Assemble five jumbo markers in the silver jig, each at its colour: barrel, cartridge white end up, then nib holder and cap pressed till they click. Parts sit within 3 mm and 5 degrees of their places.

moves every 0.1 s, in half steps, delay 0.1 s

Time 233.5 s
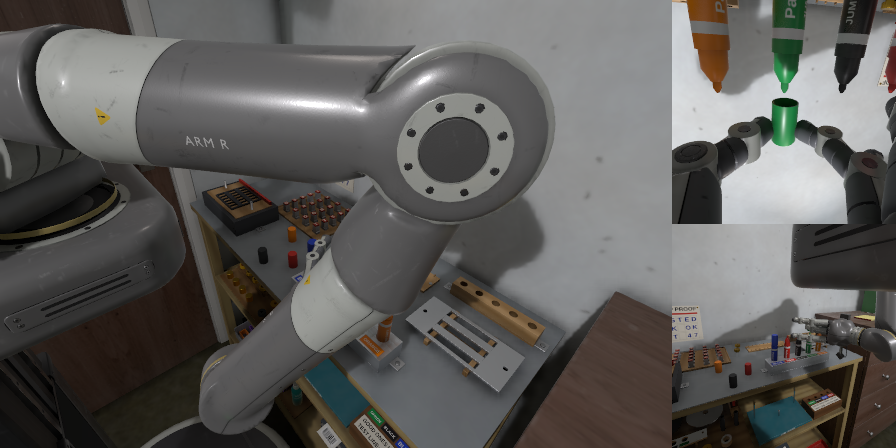C533 R514602365564500577423500564018t500478676i530601674m500520678r470595676e519516306

hold
R500512497
R500524497
R500528497
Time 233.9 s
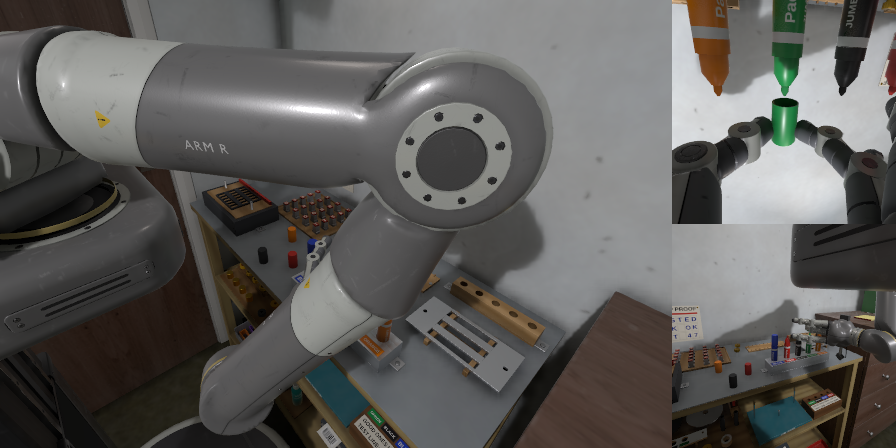C533 R514603364564500577423500564018t500478676i530601674m500520678r470595676e519517305

R502528499
R500528500
R498526501
R500522500
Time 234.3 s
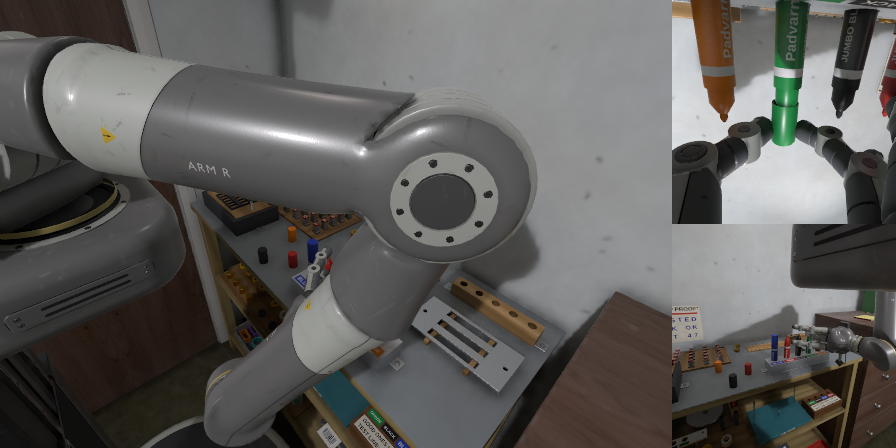C533 R515609364564500577423500564018t500478676i530601674m500520678r470595676e518524305

R500514500
R500506500
hold
hold
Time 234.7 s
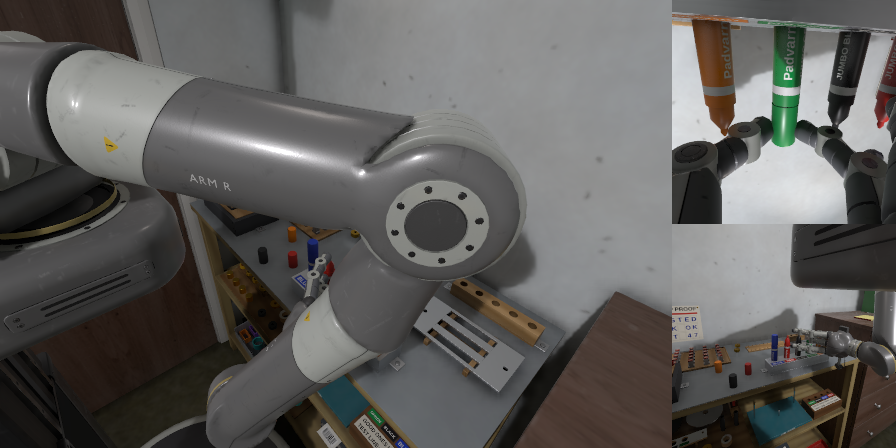C533 R514612364564500577423500564019t500478676i530601674m500520678r470595676e518527305

Rt500506498m500491497
Rt500499500m500499500
Rt500498500m500501500
Rt500497500m500503500
R500502500t500497500m500504500
Rt500495500i500507496m500505500r500508496
Ri500513491r500517491
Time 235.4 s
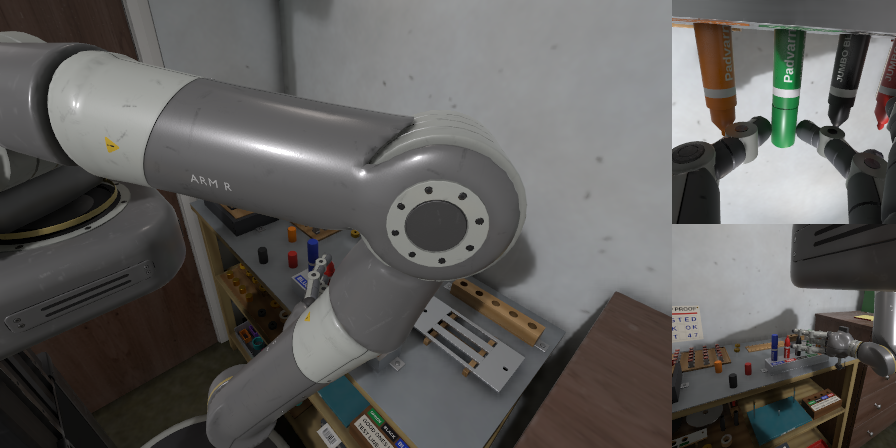C533 R515613364564500577423500564025t500475676i530601674m500523678r470595676e518527305

Ri500517488r500520489
Ri500516488r500517489
Ri500512491r500512491
R500488500i500507494r500509493
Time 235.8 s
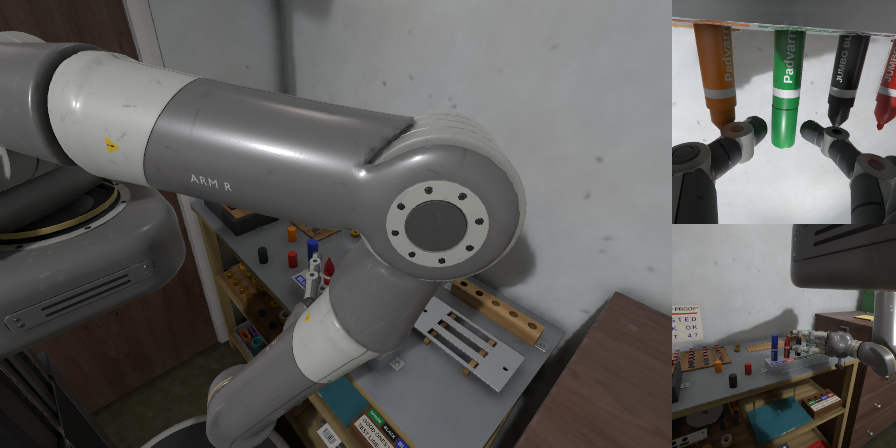C533 R515613364564500577423500564032t500471676i530619662m500526678r470616665e518527305

R500470500r500507494
R501450502498498501500i500501499e508446517
R503436508492498503500i500504496r500502498e507414532
R506442521483496508500r500502498e505394559
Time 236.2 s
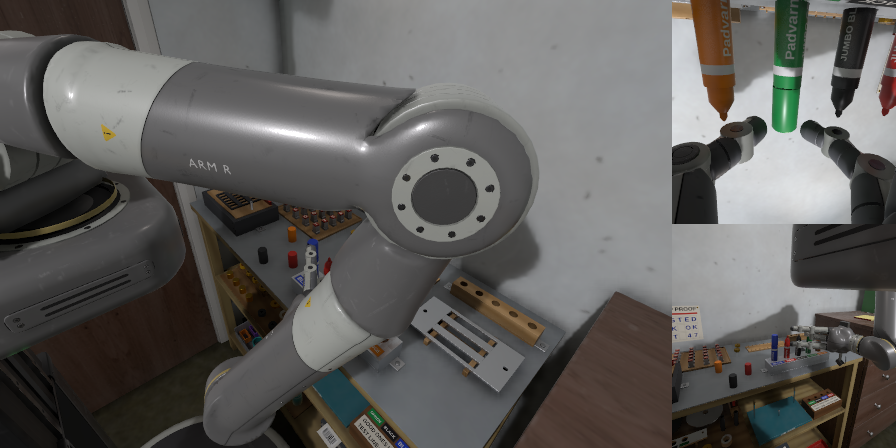C533 R515605364564502577423500564032t500471676i530621660m500526678r470623659e519514309

R508460534477492512500i500504496
R511474542472490513500i500504496r500503497
R512482543469490516500
R513486540469492516500
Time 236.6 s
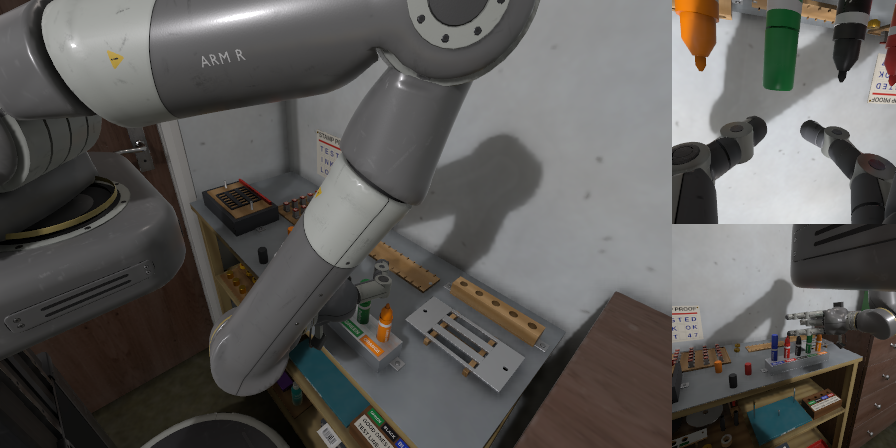C533 R517597372557523579419505558032t500471676i530622660m500526678r470622659e516489333

R511488542469492516500r500504496
R511490542469490516500
R513490540468490517500
R510490540468492517500
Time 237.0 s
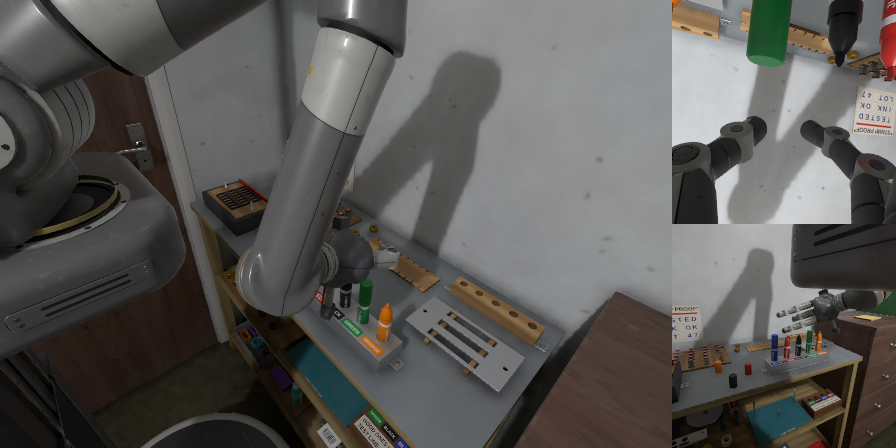C533 R519595380549544575414508551032t500471676i530622660m500526678r470622659e505471353

R508490541468492517500
R508492541466492515500
R508492541466492515500
R508494541468490517500
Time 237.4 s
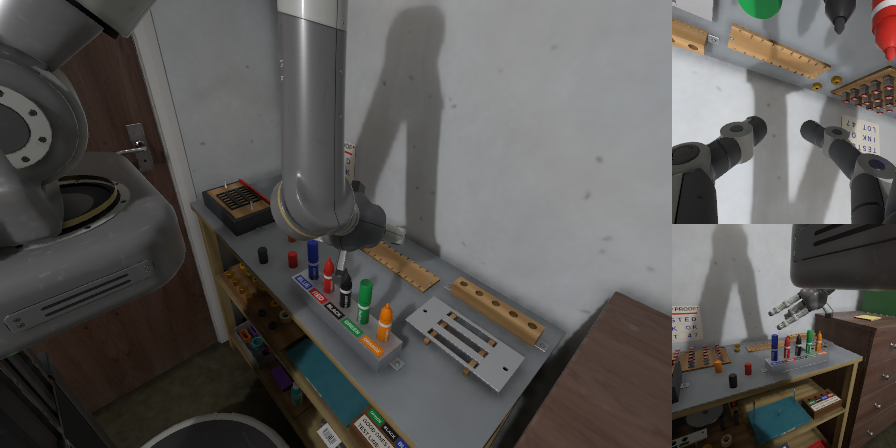C533 R521594390535569563409508542032t500471676i530622660m500526678r470622659e477450372

R507494542468490517500
R507494542469492516500
R507494542471494514500e451484522
R506496541472492513500e453498538
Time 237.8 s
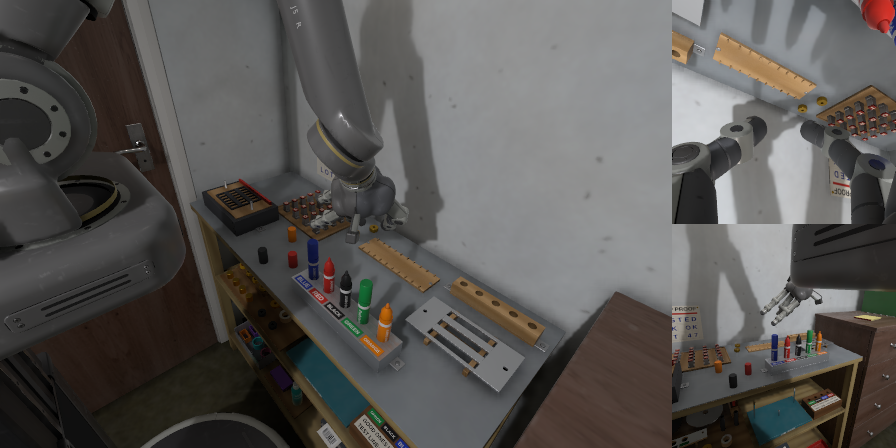C533 R522593398523584550406506534032t500471676i530622660m500526678r470622659e467445373

R500498543472492513500e453510550
R494500545472492513500e454516555
R466506548476494511500e451516552
R434520552479496508500
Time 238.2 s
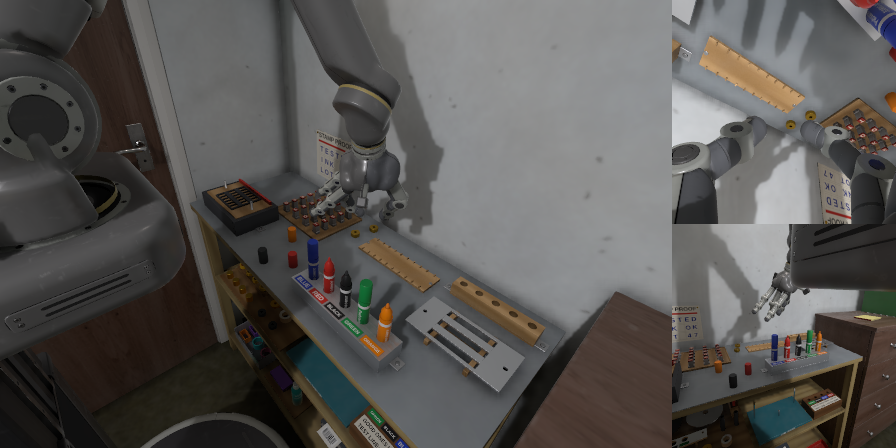C533 R521592409511595530403503526032t500471676i530622660m500526678r470622659e454447386

R413532548482496509500
R406542535482494509500
R408548524480494510500
R409554519480494510500
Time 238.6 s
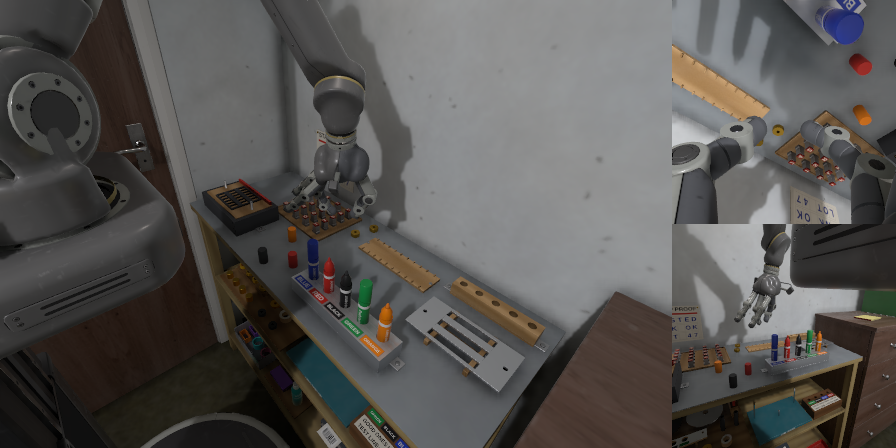C533 R504599417505598518403500523032t500471676i530622660m500526678r470622659e444450394

R411560515483494510500
R416566511483494510500
R429570506488496507500
R444570505
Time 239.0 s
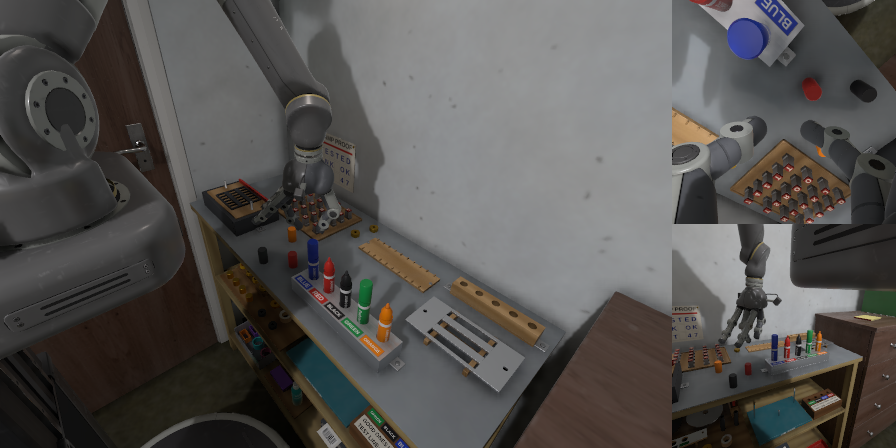C533 R482614420496600502402496518032t500471676i530622660m500526678r470622659e433463407

R463558500498500501500
R482542499
R494524499
R498508501
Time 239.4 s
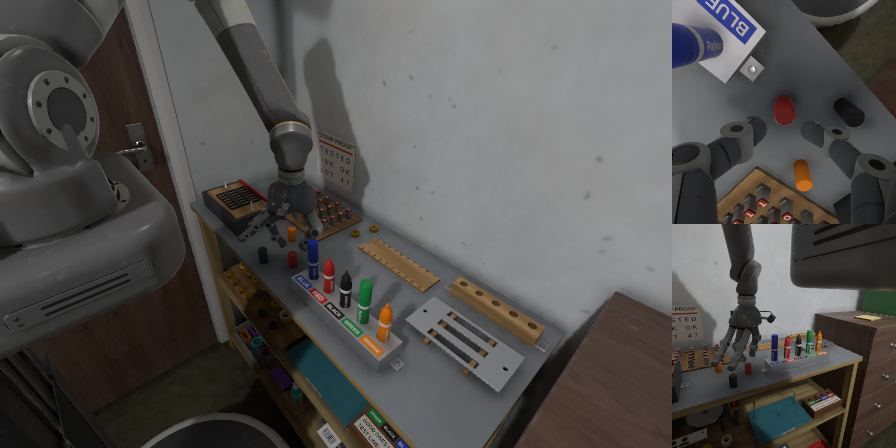C533 R475626421496600500402496518032t500471676i530622660m500526678r470622659e434469411

hold
hold
R500512500
R499526498
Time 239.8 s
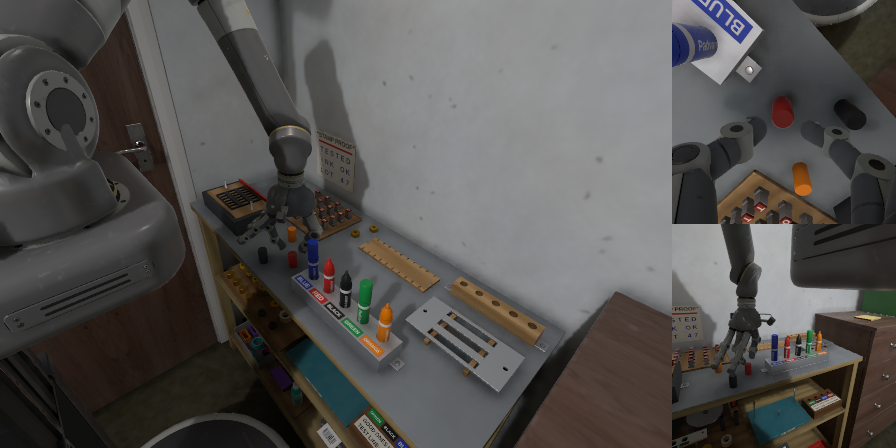C533 R475627421496600501402495518032t500471676i530622660m500526678r470622659e435470412

R500530500
R502528499
R500522497
R500516500
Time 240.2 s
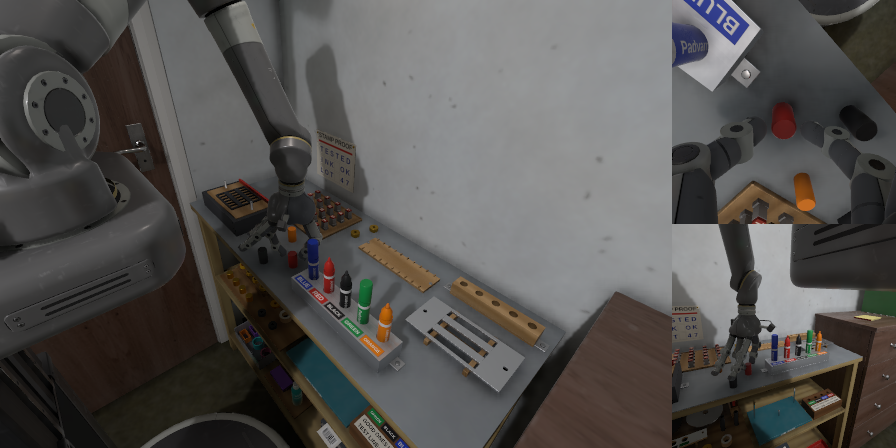C533 R475633420495600501402495518032t500471676i530622660m500526678r470622659e438474414

hold
R500502500
hold
hold
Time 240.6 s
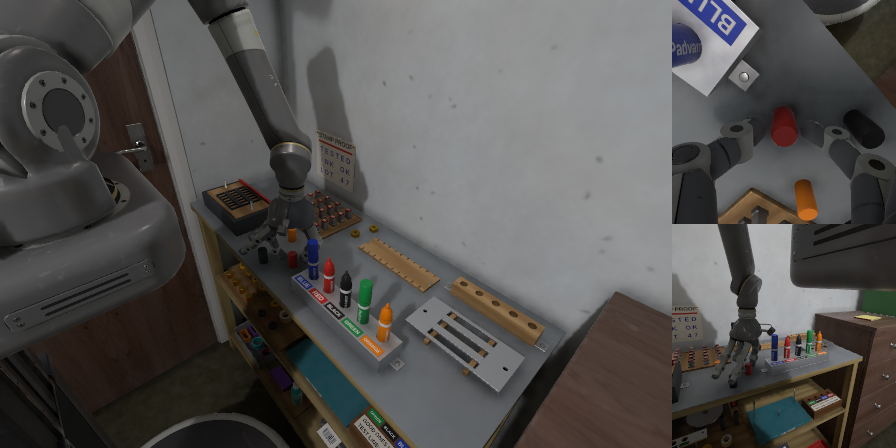C533 R475635421496600501402495518032t500471676i530622660m500526678r470622659e438475414

Rt500506500i500503497m500494500r500503497
hold
hold
Rt500506500m500494500r500503497
Rt500502499m500496499
